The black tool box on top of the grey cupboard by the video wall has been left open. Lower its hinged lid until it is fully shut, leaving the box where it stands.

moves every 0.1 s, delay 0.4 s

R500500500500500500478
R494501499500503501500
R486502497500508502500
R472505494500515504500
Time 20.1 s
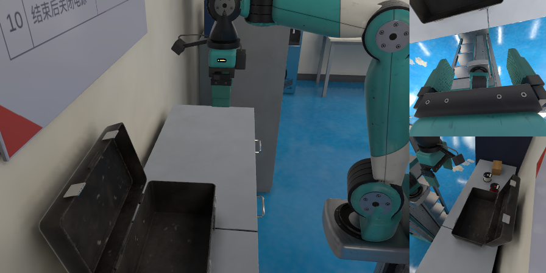C530 R508576428500600500513500599094e582535406

R460507491499522506500
R450510489498527508500
R446511489497530508500
R445513489497531507500
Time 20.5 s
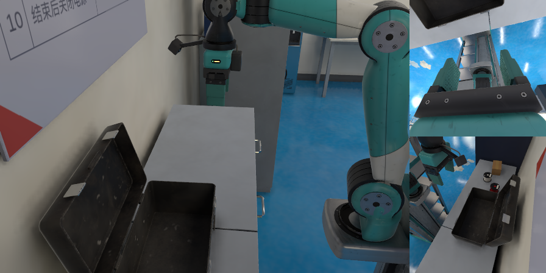C530 R504576427498600500520500598072e580536407

R444515489496532506500
R446517489495532506500
R446519489495533506500
R447521488495533505500
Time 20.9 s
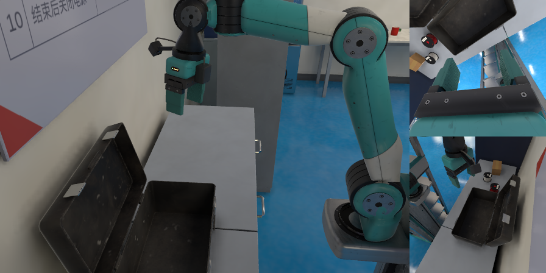C530 R484580423489599500555506583072e568538409

R448523489494533505500
R450527491493533505500
R456528491494532504500
R465525493495527503500
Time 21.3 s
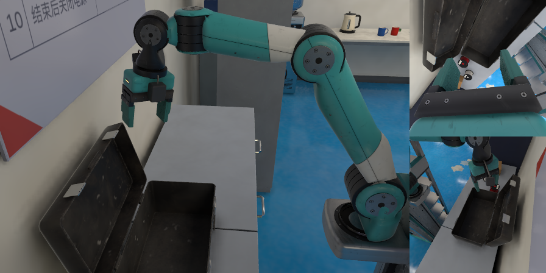C530 R462587419482598501585515550072e550546409

R475521494496520502500
R486513498497512502500
hold
R499500500
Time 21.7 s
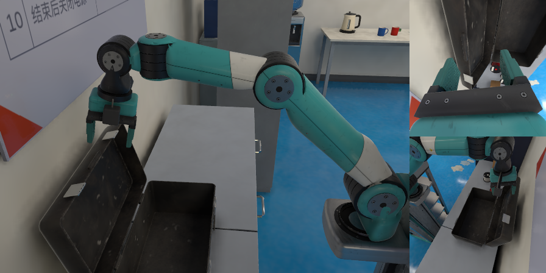C530 R443598415477597502597523506072e533559408

R500500500500500500500
hold
R491506501
R477515502
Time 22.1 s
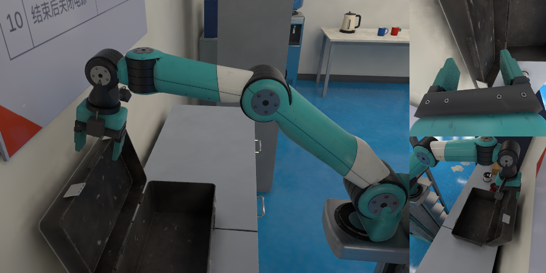C530 R438603414476597502597524490072e527565407

R474529503
R483538502
R493535501
R497528500
R500515500
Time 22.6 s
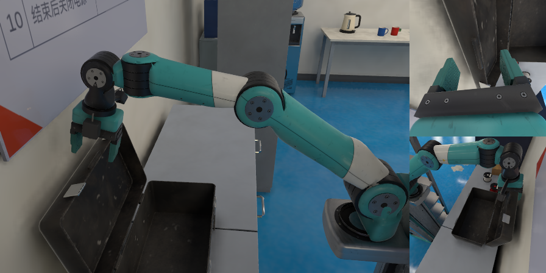C530 R433605414476597502597524490072e522572407

R500506500
R500501500
R500500500500500500490
hold
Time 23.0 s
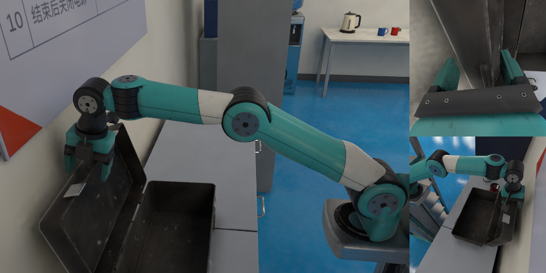C530 R429619415476597502597524490072e518577408

hold
R504498499
R509495499
R516490498
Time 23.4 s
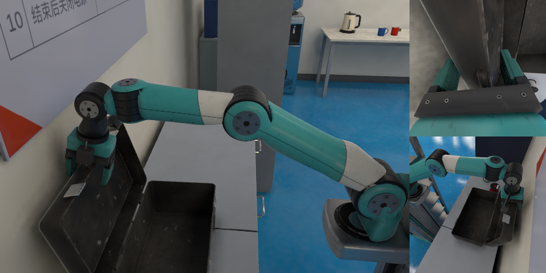C530 R429621415476597502597524490063e519577408

R522488498
R529486497
R535487497
R542489496500500502500
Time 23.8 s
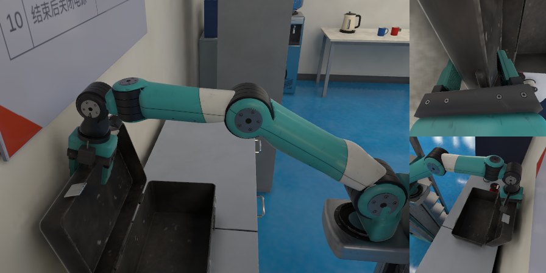C530 R430620415476597502597524490062e520574408

R546493496501500505504
R549501496501500508500
R549509496501500510513
R545516496501500510500
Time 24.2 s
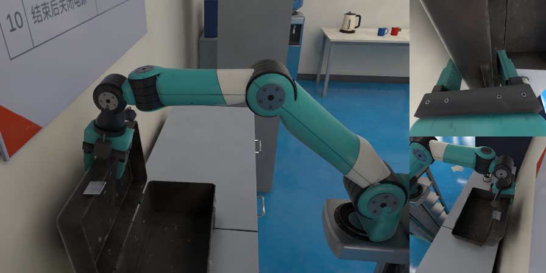C530 R441615414476597502597524490062e531561407

R541521496501500510513
R535525497501500510500
R533529497501500510500
R533535497501500511500
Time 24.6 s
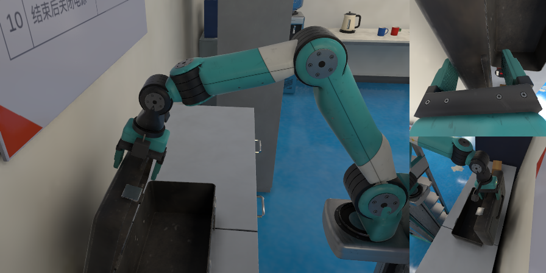C530 R460615412465594504593535491079e552545405

R531540497500500511500
R527541498500500510500
R522539498501500509500
R518533499501500507500
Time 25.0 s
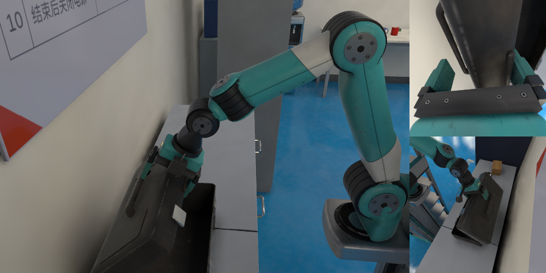C530 R475625410451587505587549492093e565539404

R515527499501500506500
R511519499
R509513499
R507509499500500500500
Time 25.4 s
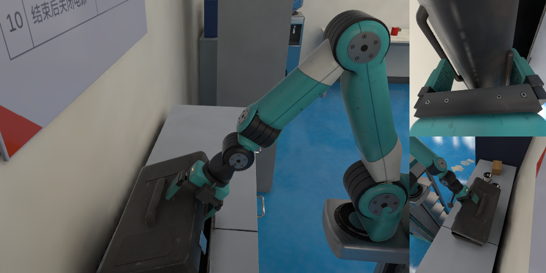C530 R487641409439579506579561492093e565539404

R506507499
R504506499
R504505500
R503503500
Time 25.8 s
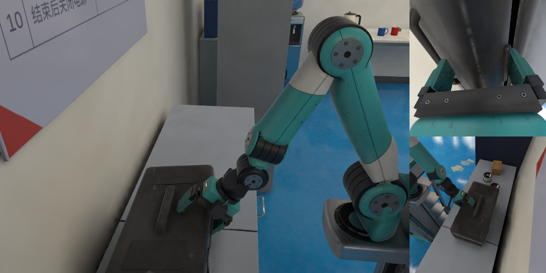C530 R492650409435575507575566493093e558542403

hold
hold
R501499500
R504495499499500496500
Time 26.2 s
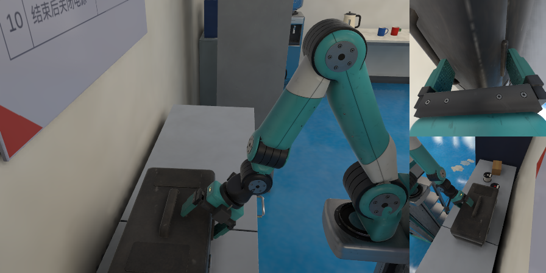C530 R494653409435575507575566493092e556543403

R507488499499500492500
R506475500499500491500
R505463500499500490500
R504453500499500490500
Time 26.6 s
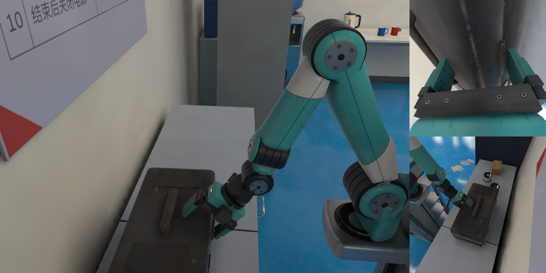C530 R495653408435576507575565493092e556543403

R503446499499500490500
R502445500500500491500
R502445500500500492500
R501451500500500494500
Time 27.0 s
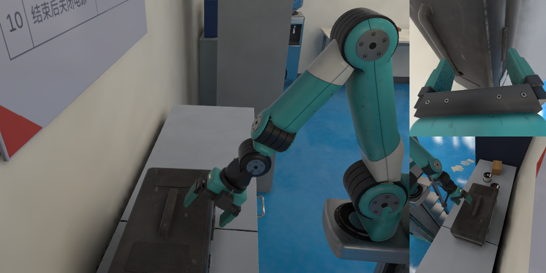C530 R497641408446584505583554492092e569538403

R501462500
R500478500500500499500
hold
hold
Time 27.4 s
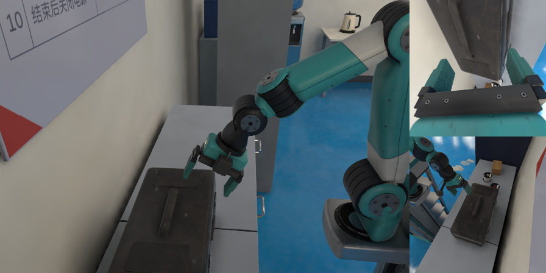C530 R498619408456590504589544491092e586535402

hold
hold
hold
hold
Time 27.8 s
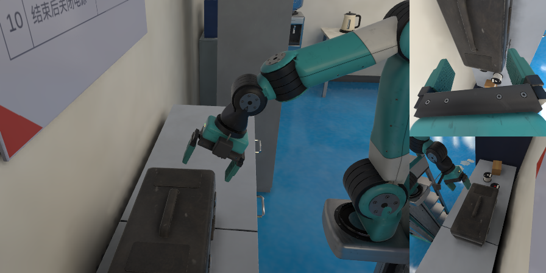C530 R498611408458590504590543491092e591534402

hold
hold
hold
hold
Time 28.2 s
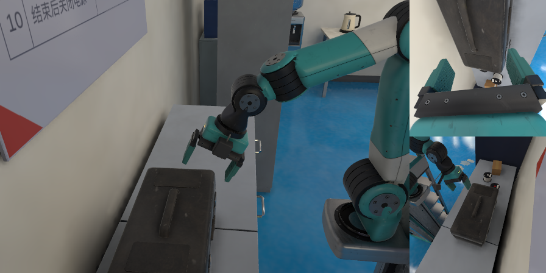C530 R498611408458590504590543491092e591534402

hold
hold
hold
